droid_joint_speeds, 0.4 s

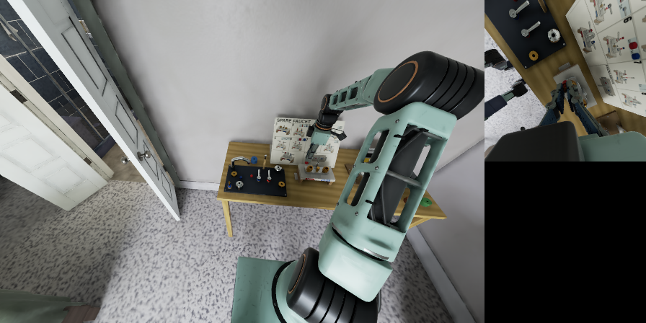R joints 27 43 20 87 -16 54 -79, 574 -127 162, 0 1 -100, 98 -22 0, 8. Torso joints 299. Base. Camera -2 143 739, 66 7 -75, 10 -99 0

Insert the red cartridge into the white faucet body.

[0.08, 0.19, -0.05, -0.24, -0.01, 0.03, -0.09, 1.00, 0.000, 0.000, 0.000, 0.000]
